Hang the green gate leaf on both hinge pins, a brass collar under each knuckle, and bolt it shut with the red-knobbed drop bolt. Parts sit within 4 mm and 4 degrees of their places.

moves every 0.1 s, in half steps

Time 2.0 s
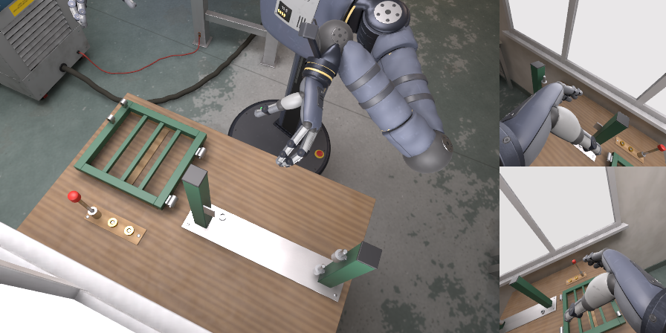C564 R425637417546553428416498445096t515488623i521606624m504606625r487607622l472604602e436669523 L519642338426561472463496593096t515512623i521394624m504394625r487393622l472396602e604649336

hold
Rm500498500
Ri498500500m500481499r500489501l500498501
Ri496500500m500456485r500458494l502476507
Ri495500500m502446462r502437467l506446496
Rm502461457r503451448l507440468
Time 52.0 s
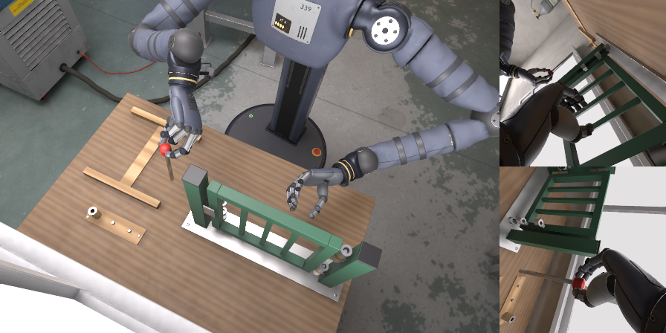C564 R467664343443564448567500426018t515527625i524560626m506561625r490542556l478542551e436676435 L546699320460500408592497460034t515478624i521429626m504429625r487428622l472426609e655655365

R605484513501464498500
R604486498500466500500 L500500500
R601486484500470500500
R593488467500470500500
R579492455500472500500
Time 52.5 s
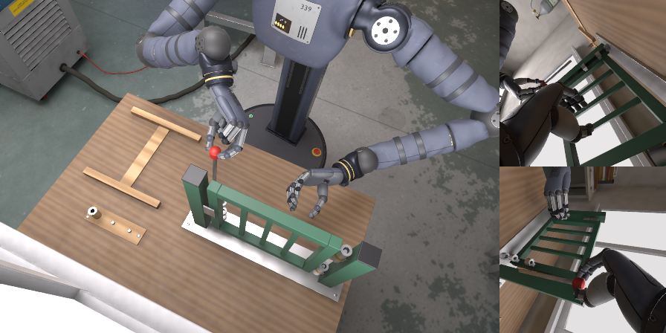C564 R494661339461564434586500449018t515527625i524560626m506561625r490542556l478542551e443674425 L546699320460500408592497460034t515478624i521429626m504429625r487428622l472426609e655655365

R544500452500482500500
R507504455501490498500
R486506461
R484504469
R492502483t501518495r500501499
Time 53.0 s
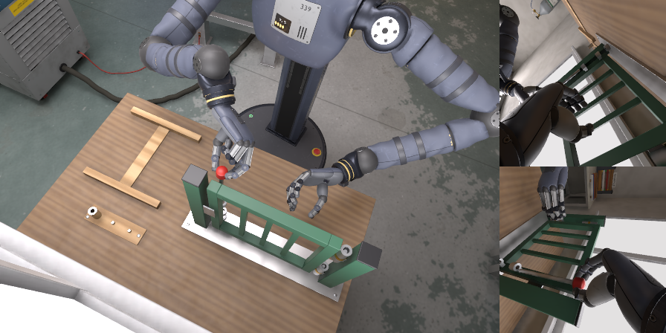C564 R496662328466565432589500455018t515527625i524560626m506561625r490542556l478542551e447672420 L546699320460500408592497460034t515478624i521429626m504429625r487428622l472426609e655655365

hold
R499500502
hold
hold
hold
R501502498
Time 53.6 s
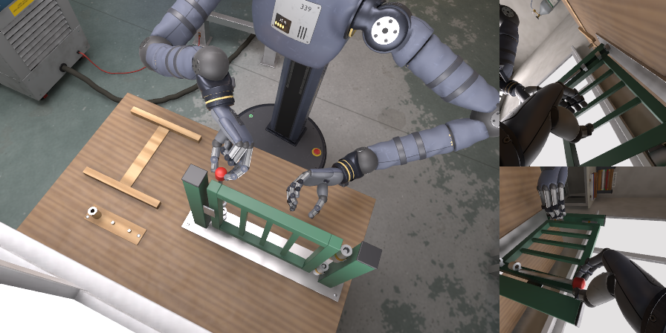C564 R496662328466565432589500455018t515527625i524560626m506561625r490543556l478542551e447672420 L546699320460500408592497460034t515478624i521429626m504429625r487428622l472426609e655655365

R501504498502500497500
R501508498504500493500
R499510497504500493500
R498510499
R500510500
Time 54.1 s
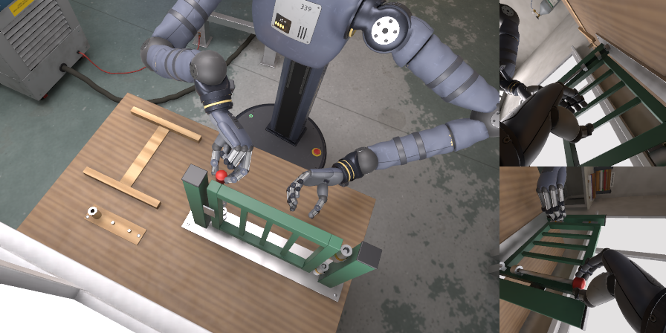C564 R496665327468568434589497455018t515527625i524560626m506561625r490543556l478542551e448673420 L546699320460500408592497460034t515478624i521429626m504429625r487428622l472426609e655655365

R502510501500500500500
R500510500
R499510502
R499508502
hold
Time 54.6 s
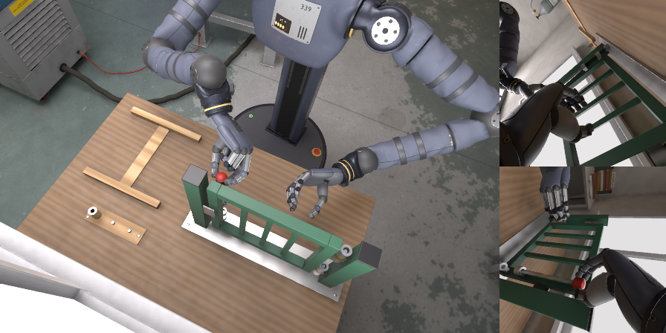C564 R496667327468568434589497455018t515527625i524560626m506561625r490543556l478542551e448675421 L546699320460500408592497460034t515478624i521429626m504429625r487428622l472426609e655655365

hold
hold
R500518500
R500538500
R500550500
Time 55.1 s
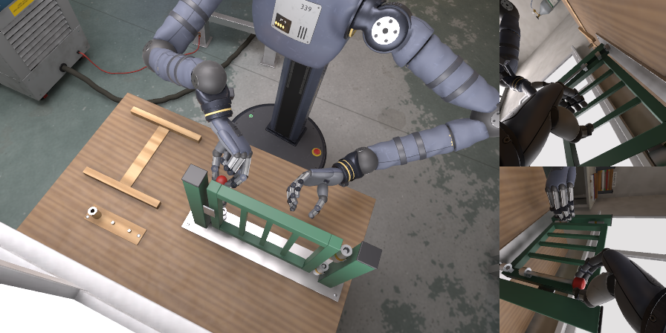C564 R496673327468568434589498455018t515527625i524560626m506561625r490543556l478542551e448677422 L546699320460500408592497460034t515478624i521429626m504429625r487428622l472426609e655655365

R500550500
R500550500
R499550502
R499552502
R498550499
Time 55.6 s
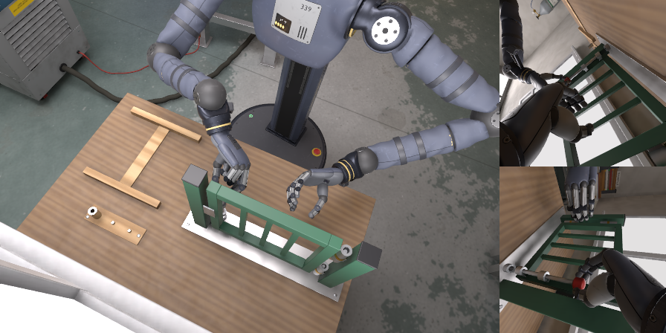C564 R496687327468568434589497455018t515527625i524560626m506561625r490543556l478542551e449684428 L546699320460500408592497460034t515478624i521429626m504429625r487428622l472426609e655655365

R500546500
R500540500
R500534500
R500530500
R500516500
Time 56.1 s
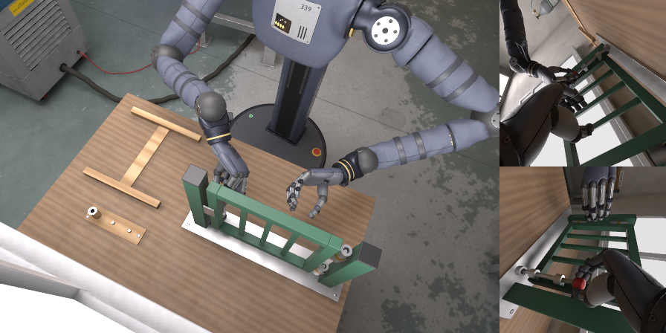C564 R496696327468568434589497455018t515527625i524560626m506561625r490543556l478542551e450689431 L546699320460500408592497460034t515478624i521429626m504429625r487428622l472426609e655655365

hold
R500500500t500518495m500493497
hold
Rt500514496i499492497m500494498
Rt500505499i500497499m500498499
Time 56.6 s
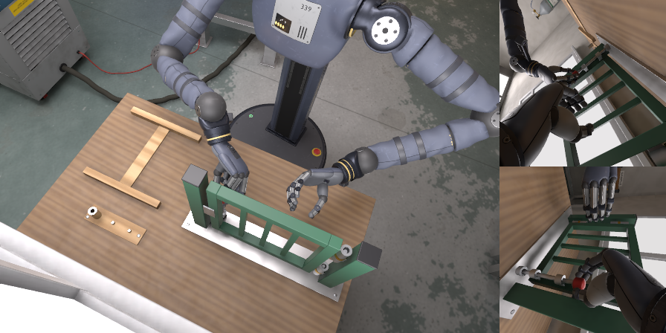C564 R496697327468568434589497455019t515527625i524560626m506561625r490543556l478542551e450689431 L546699320460500408592497460034t515478624i521429626m504429625r487428622l472426609e655655365

Rt500499500i500501500m500501500
R501500503t500498500i499502500m500502500
R501498503t500497500i499504500m500503500
R501498503t500496500i500504500m500504500
R502496504t500490500i500514500m500512500r500498504l501498502
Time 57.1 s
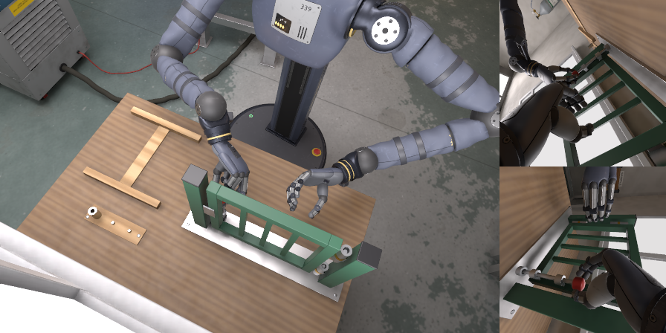C564 R496696327468568434589497455029t515522625i523565626m506566626r490543556l478542551e450689432 L546699320460500408592497460034t515478624i521429626m504429625r487428622l472426609e655655365

R507492516t500491500i500515500m500514500l500498505
R513486529t500495499i500511499r500498507l501498505e502508508
R521476543l500499502e500510512
R524470552r500500504l500500502e498506511
R526468558r500500502l500500502
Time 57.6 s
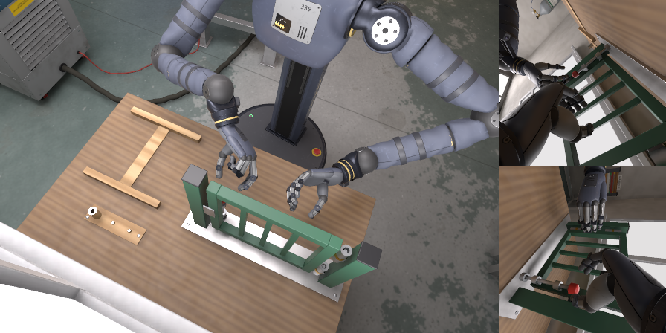C564 R501691338468568433589497455048t515515624i523578625m506579626r490540564l478539557e449691434 L546698320460500408592497460034t515478624i521429626m504429625r487428622l472426609e655655365

R527468556r500500502
R523472547t500500501r500500502l500500502
R516480535
R509490520
Rl501500501
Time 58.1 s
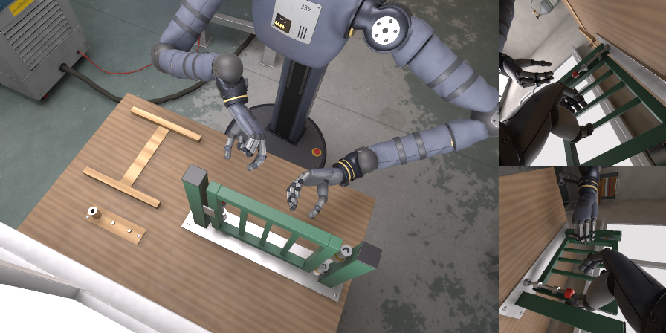C564 R505685347468568434589497455048t515515625i524578625m506579626r490540566l478539559e449691435 L546699320460500408592497460034t515478624i521429626m504429625r487428622l472426609e655655365

hold
hold
hold
hold
hold
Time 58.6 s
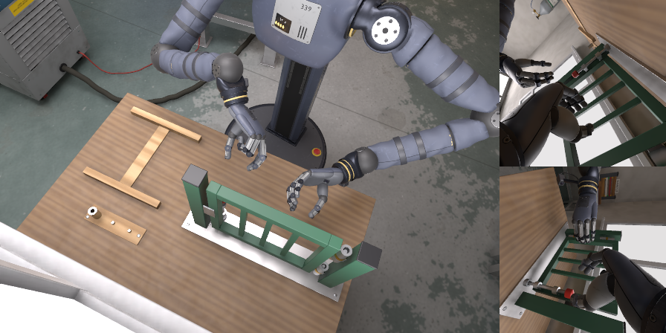C564 R505685347468568434589497455048t515515625i524578625m506579626r490540566l479539560e449691435 L546699320460500408592497460034t515478624i521429626m504429625r487428622l472426609e655655365

hold
hold
hold
hold
hold
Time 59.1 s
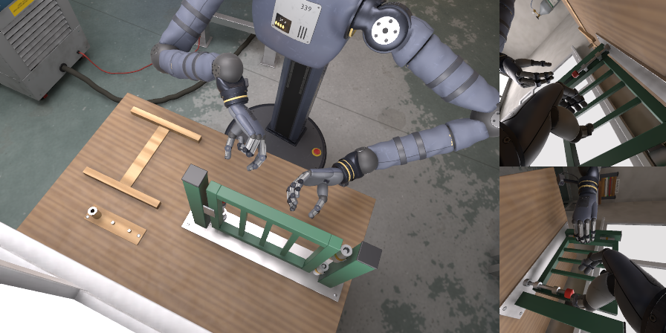C564 R505685347468568434589498455048t515515625i524578625m506579626r490540566l479539560e449691435 L546699320460500408592497460034t515478624i521429626m504429625r487428622l472426609e655655365

done
